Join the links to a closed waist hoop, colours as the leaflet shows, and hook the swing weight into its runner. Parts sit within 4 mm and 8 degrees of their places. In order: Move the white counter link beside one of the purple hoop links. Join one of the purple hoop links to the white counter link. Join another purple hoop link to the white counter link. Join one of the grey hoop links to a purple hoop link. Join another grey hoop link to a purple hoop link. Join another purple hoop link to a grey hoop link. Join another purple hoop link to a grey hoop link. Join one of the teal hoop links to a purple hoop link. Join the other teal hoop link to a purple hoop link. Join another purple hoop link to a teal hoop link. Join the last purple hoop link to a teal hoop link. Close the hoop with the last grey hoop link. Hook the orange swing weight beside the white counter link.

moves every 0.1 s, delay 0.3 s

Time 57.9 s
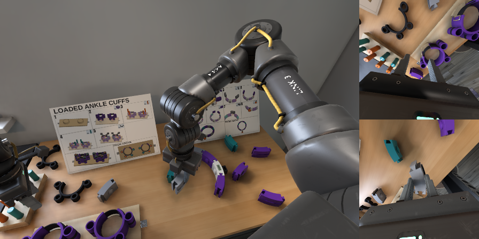C540 R503635331500600499586500449028e548536358 L394630310500600500564500423047e372531260 E470540

R499499500 L499500499 B500500457
B500500467
B500500477
L499500498 B500500488
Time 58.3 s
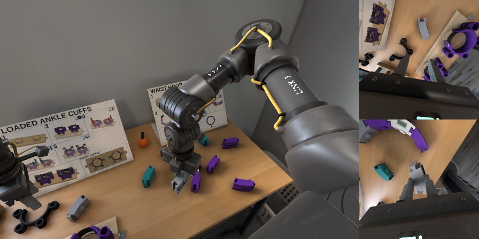C540 R503635331500600499586500449028e548536358 L394630310500600500564500423047e372531260 E470540

R498500499 L499500498
hold
hold
L500500500
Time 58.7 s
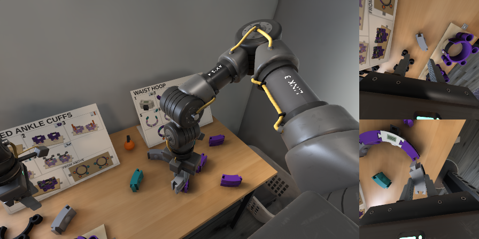C540 R502635331500600499586500450028e548536358 L394630309500600500564500423047e372531260 E470540

hold
hold
hold
E501501
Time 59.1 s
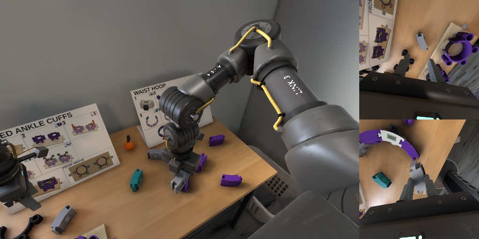C540 R502635331500600499586500449028e548536358 L394630309500600500564500423047e372531260 E470540

E513515
E533540
E551563
E554568
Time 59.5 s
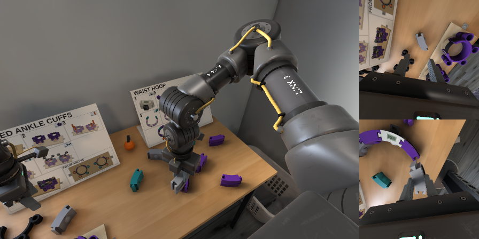C540 R502635331500600499586500449028e548536358 L394630309500600500564500423047e372531260 E470540

E540551
hold
hold
hold
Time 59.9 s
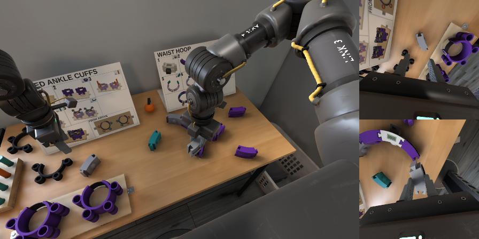C553 R520631331500600499576500435028e569532350 L410626329500600500550500413047e379527284 E480552

hold
hold
hold
R499512499
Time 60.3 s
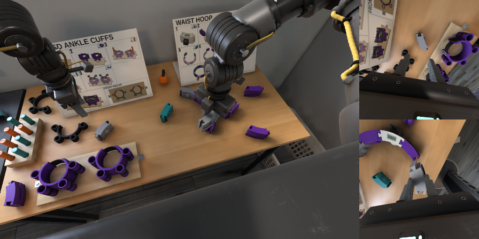C558 R527629331500600499571500430028e578530346 L417624337500600500543500410047e384525294 E484558

R499524498500499500500
R499531498
R499529499
R499522499
R500513499
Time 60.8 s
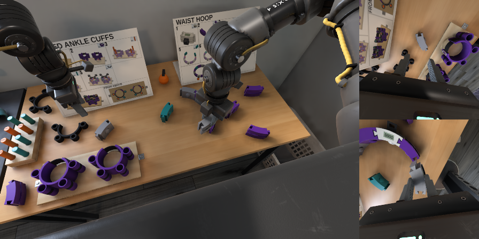C558 R527635330500600499572499430028e577534347 L417624337500600500543500410047e384525294 E484558

R500507500
R500504500
hold
hold
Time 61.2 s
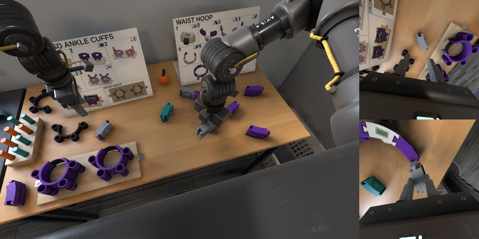C558 R527644330500600499572500430028e576543348 L417624337500600500543500410047e384525294 E484558

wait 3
R501500499
hold
R501500499
hold
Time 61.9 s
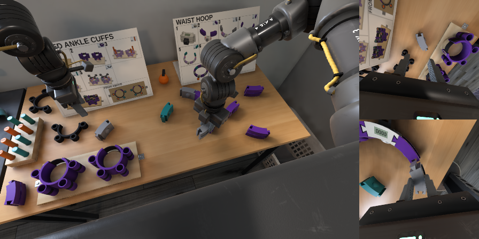C558 R527645330500600499572500430028e576544348 L417624337500600500543500410047e384525294 E484558

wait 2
R499501501
R499502501
R499503501
R499503501
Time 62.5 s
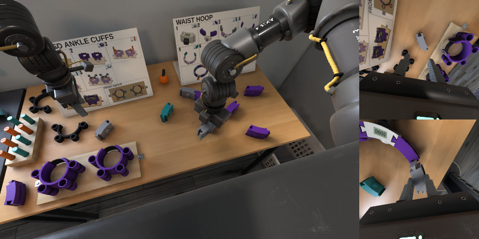C558 R527645330500600499572500430028e576544348 L417624337500600500543500410047e384525294 E484558

R500506500
R500509500
R501514500500499500500
R501518500e496513501
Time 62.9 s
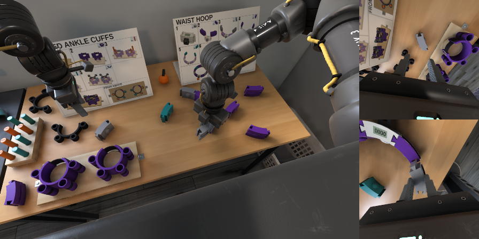C558 R527646330500600499572500430028e575545349 L417624337500600500543500410047e384525294 E484558

R500522500e496515501
R500521500
R500516500
R500510500
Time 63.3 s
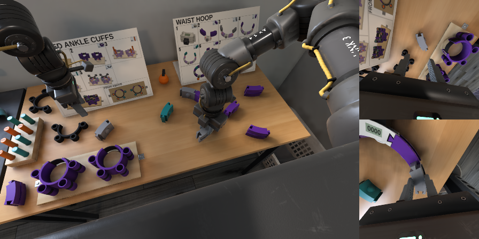C558 R527652331500600499572500431028e575549349 L417624337500600500543500410047e384525294 E484558

hold
R500501500
hold
hold
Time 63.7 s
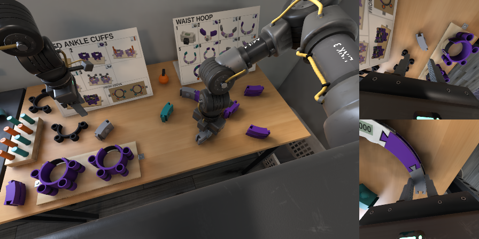C558 R527658331500600499572500431028e574554349 L417624337500600500543500410047e384525294 E484558

R500501500500500500520
hold
hold
hold
hold
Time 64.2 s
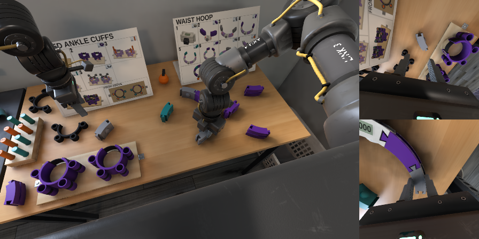C558 R527658330500600500572500431042e574555349 L417624337500600500543500410047e384525294 E484558

hold
R502494500500501500500 L495501495500496500500
R506484500500503500500 L487504486500490500500
R518479501500510500500 L476508473500482500500
R537481501500520500500 L465511462500474500500
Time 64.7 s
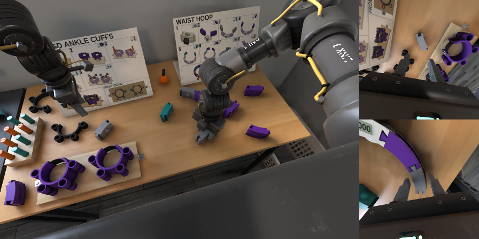C558 R527658330500600499572500431048e574555349 L417624337500600500543500410047e384525294 E484558

R552488501500528500500e558488485 L459512455500468500500
R559495501500532500500e565499479 L458513453500467500500
R561499502500532499500e569508471 L459513454500467500500e459519453
R561501502500532499500e567508465 L458514454500467500500e461522448
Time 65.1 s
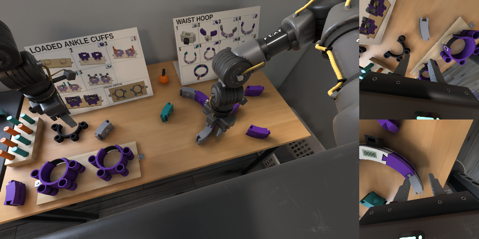C558 R538651331500600500557500418048e584549347 L406628325500600500568500427047e374528286 E484558

R560500502500533500500e563501461 L457514454500467500500
R558500501500532500500e557500458 L457514453499467500500
R551500501500527499500e547507459 L458513453499467500500
R540501501500521499500 L457513454500467500500
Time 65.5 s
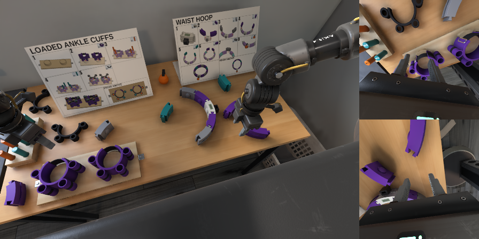C558 R562651332500600500514500401048e612551335 L388634306500600501594500466047e356535266 E484558

R525500501500514500500 L458516455500467500500
R510500501 L459521457500469500500e489524442
L467526466500476500500
R500500500500500499500 L481527481500487501500
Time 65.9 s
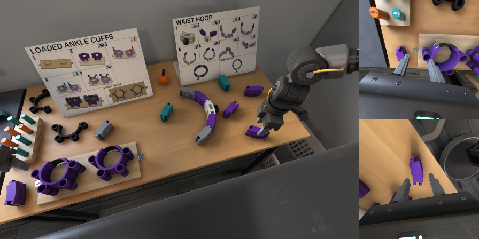C558 R582651332499600500476500403048e633553317 L368640285500600500598499519047e343544236 E484558

L493522493499495501500
R501501501
L501502501500500500500
hold
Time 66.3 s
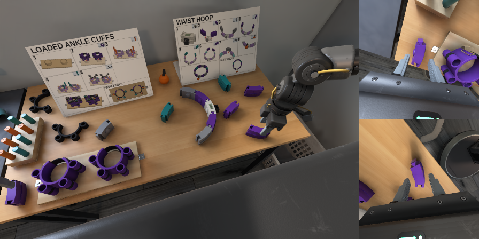C558 R583651333500600500475500403048e634553317 L360651275500600500591500542047e342550225 E484558

hold
R499507500
R499515501 L500500500
R500518501
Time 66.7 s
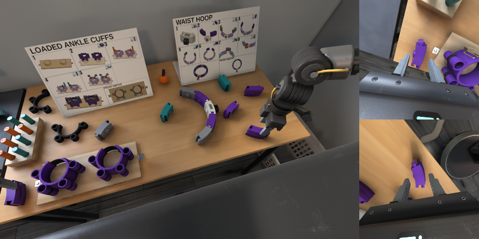C558 R583651333500600500475500403048e634553317 L359651275500600500591500542047e342551226 E484558

R500515500
R500509499
hold
hold
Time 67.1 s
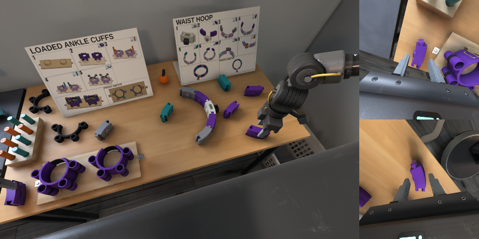C558 R583657333500600500475500403048e633555318 L359651275500600500591500542047e342551225 E484558

hold
R500500500500500500460
R500500500500500500460
R500500500500500500460
R500500500500500500461
hold
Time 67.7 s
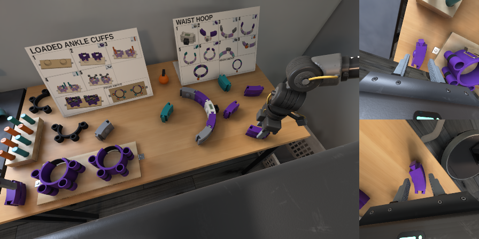C558 R583658333500600500475500403046e632556319 L359651275500600500591500542047e342551225 E484558

hold
R500493500
R500481500
R497468500
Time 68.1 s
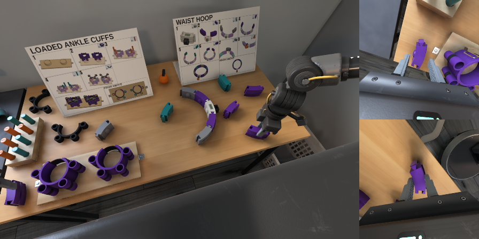C558 R583658333500600500475500403028e632556319 L359651275500600500591500542047e342551225 E484558

R491456498500498500500
R476459496500495500500e487479513
R458474493500491500500e467481532
R445489492499488499500e451490545
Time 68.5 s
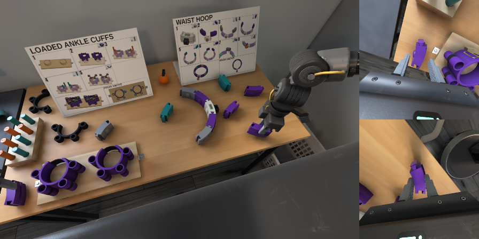C558 R582651332500600500475500403028e633553317 L359651275500600500591500542047e342551225 E484558

R439496491499486500500e441495546
R439500490499487500500e434497543
R439500489500487501500
R439500489500487501500
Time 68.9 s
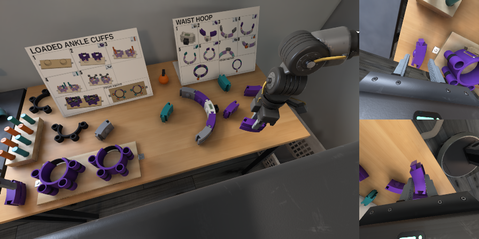C558 R564639330501600500489500401028e616546333 L359651275500600500591500542047e342551225 E484558

R440500489500487500500
R441500490500487500500
R442502490500487501500e434500511
R450504492500489501500
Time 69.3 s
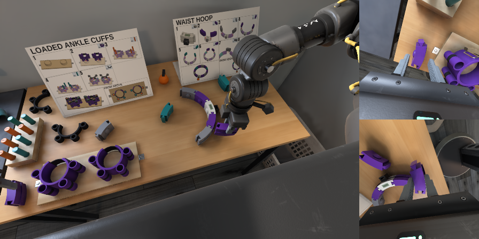C558 R542640326500600500505500400028e594546344 L359652275500600500591500542047e342551226 E484558

R462506494500492501500
R476508496500495500500
R488509498500497500500
R495508499
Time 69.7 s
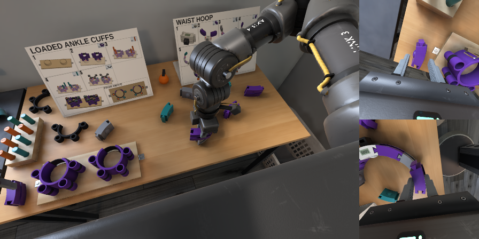C558 R519640322500600500523500403028e566546349 L359651275500600500591500542047e342551225 E484558

R499505500
R500502500
hold
hold
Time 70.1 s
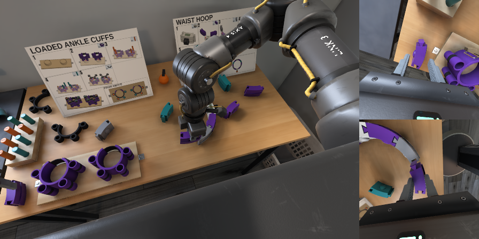C558 R512644321500600499528499404028e558550350 L359651275500600500591500542047e342551225 E484558

R500503500500499500500
R500505501500498500500
R501508501
R501510501
R501514500
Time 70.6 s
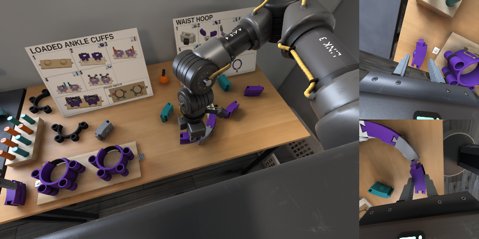C558 R511645321500600500528500404028e558550350 L359651275500600500591500542047e342551225 E484558

R501518500
R500522500
R500522500
R500517500
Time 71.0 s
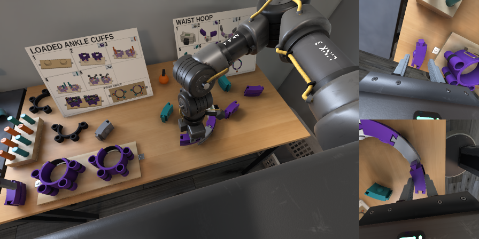C558 R512649321500600500530499404028e558554350 L359651275500600500591500542047e342551225 E484558

R500510500
R500504500
hold
hold
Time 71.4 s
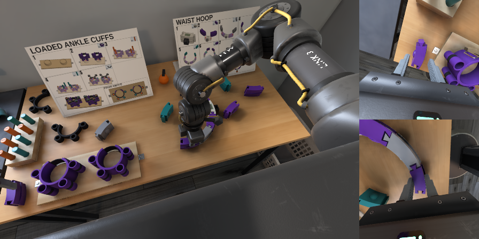C558 R512658321500600500530499405028e558562349 L359651275500600500591500542047e342551225 E484558

hold
R501501500500500500520
hold
hold
R500501500
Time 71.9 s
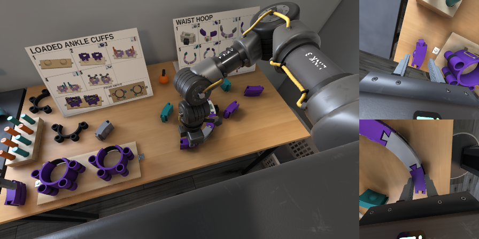C558 R512658321500600500530500405028e558562349 L359651275500600500591500542047e342551225 E484558

hold
hold
R503494502
R508483506500498500500
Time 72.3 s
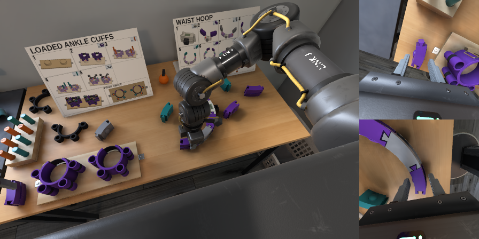C558 R512659321500600500530500405048e558562349 L359651275500600500591500542047e342551225 E484558

R520479517500495500500e526477502
R534484530500491500500e546479500
R546491540500489500500e560483496
R550497544500488501500e562489491 Le499502499
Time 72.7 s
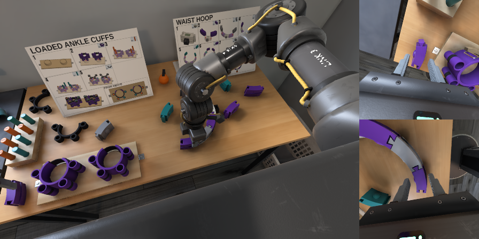C558 R515653325500600500533500406048e564557350 L359651275500600500591500542047e342551225 E484558

R551500544500488500500e557492488 Le499501500
R550500544500488500500e549494486
R550500543500487500500e543494485
R549500543501487500500e537493486
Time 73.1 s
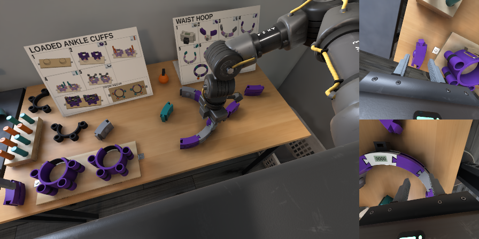C558 R535650342500600500548500412048e587551346 L359650275500600500591500542047e342551225 E484558

R544500539501489500500
R534500530500491500500
R521500519500494500500
R510499508
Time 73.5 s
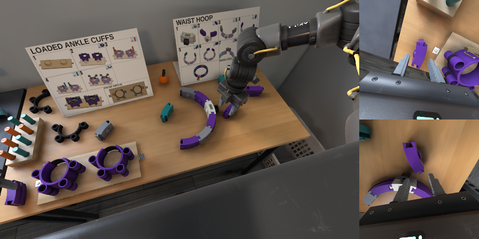C558 R553652357500600500561500421048e601550342 L359652275500600500591500542047e342551225 E484558

hold
R500500500
hold
R500502500
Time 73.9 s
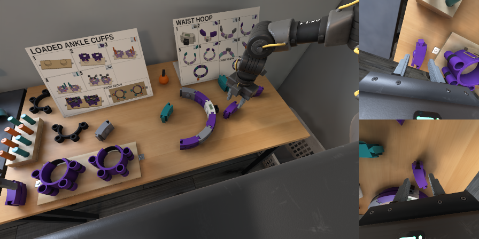C558 R561652364499600499566500425048e606550339 L359652275500600500591500542047e342551225 E484558

R500507500
R499514500
R499518500
R499516500500501500500
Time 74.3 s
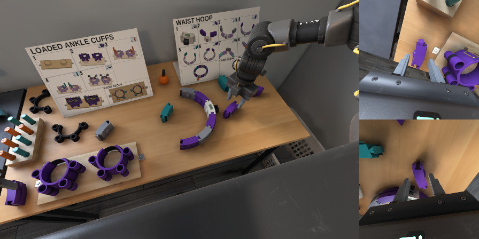C558 R561652364500600500566500425048e606550339 L359652275500600500591500542047e342551225 E484558

R501510500
hold
hold
hold
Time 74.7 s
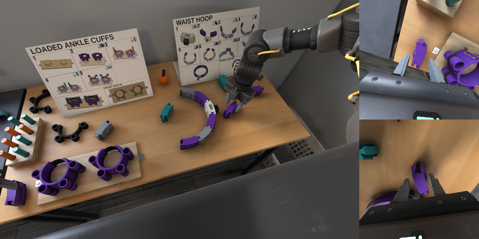C558 R560659364500600499565500424048e604554340 L359652275500600500591500542047e342551225 E484558

R500500500500500500460
R500500500500500500460
R500500500500500500460
R500500500500500500460
hold
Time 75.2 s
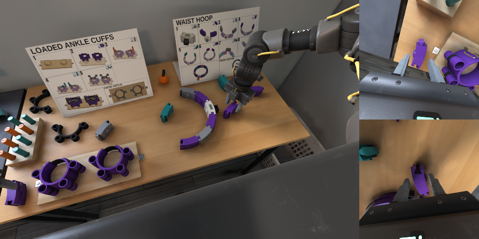C558 R560659364500600500565500424047e604555340 L359652275500600500591500542047e342551225 E484558

hold
R500493500
R500479499
R495465501500501500500
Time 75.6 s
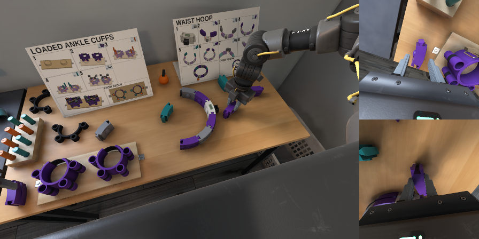C558 R560659364500600500565500424027e604555340 L359652275500600500591500542047e342551226 E484558

R486454505500503500500e494472502
R470460511500507500500e478475509
R453476517500511499500
R441491522500514499500
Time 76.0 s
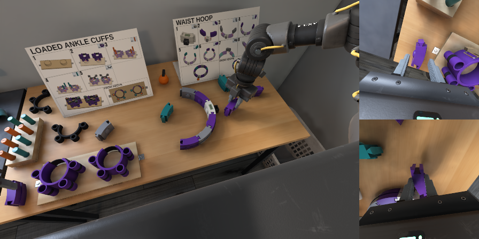C558 R560651364500600500565500424027e606550339 L359652275500600500591500542047e342551225 E484558

R437498524500515500500
R439500523500515500500
R439500522500515501500
R439500522501514501500
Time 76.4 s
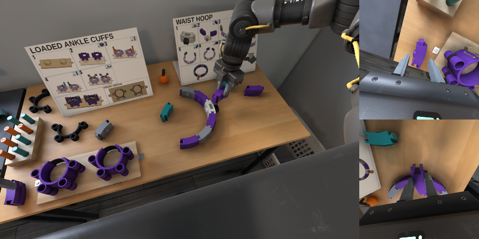C558 R542639371500600500553500415027e590543345 L359651275500600500591500542047e342551225 E484558

R440501522501514500500e429507499
R445503520501513500500
R456506516501511500500
R471509511501507500500
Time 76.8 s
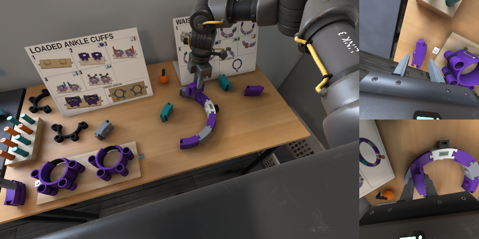C558 R514639382500600499532500405027e556548349 L359651275500600500591500542047e342551225 E484558

R484509507501504500500
R494509504
R498506502
hold
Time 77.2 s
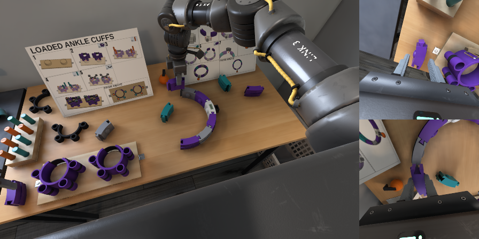C558 R498642387500600500519500402027e540552347 L360652275500600500591500542047e343551225 E484558

R500501500
hold
hold
hold
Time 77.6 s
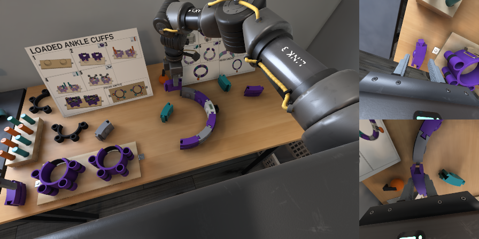C558 R496645388500600500518500402027e536554346 L359651275500600500591500542047e342551225 E484558

R501502499
R501504499500501500500
R501507499
R501510500
R501514500500499500500
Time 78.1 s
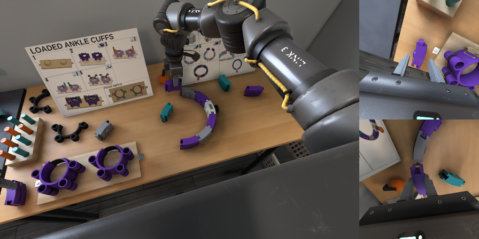C558 R496645388500600500518500402027e536555346 L359651275500600500591500542047e342551225 E484558

R500518500500498500500
R500522500
R501521500
R501517499
